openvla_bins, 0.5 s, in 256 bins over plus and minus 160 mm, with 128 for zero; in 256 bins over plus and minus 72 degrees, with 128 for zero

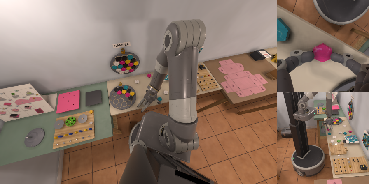R 109 92 916, -2 45 89, -76 57 -31, 36, tips 0 -31 158, 30 120 161, 0 28 160, -30 119 162. Base. Head 19 64. Camera 877, 0 -43 -90

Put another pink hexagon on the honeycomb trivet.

119 121 112 128 131 134 35 128 128 128 128 122 131 128 128 128 128 122 132 128 128 128 128 128
